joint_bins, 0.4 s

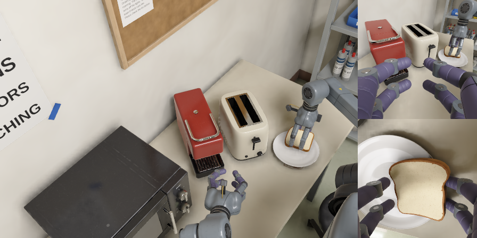R joints -46 40 60 92 -115 97 -124, 256 -685 34, 2 14 -99, -10 -99 -14, 92, tips 22 -55 176, 22 55 176, -22 57 176, -22 -53 176. L joints 23 22 -43 121 -120 57 -113, 435 -229 271, 18 -90 -41, -98 -19 0, 20, tips 22 19 176, 22 -20 176, -22 -20 176, -22 20 176. Torso joints 722. Camera 243 354 1301, 34 -56 -75, -90 -42 -9

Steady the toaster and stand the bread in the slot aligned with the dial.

133 134 128 110 140 136 119 152 128 131 128 128 124 128 128 125 128 128 131 128 128 128 128 128 128 128 128 34 128 128 128 128 128 128 128 128 128 128 128 128 128
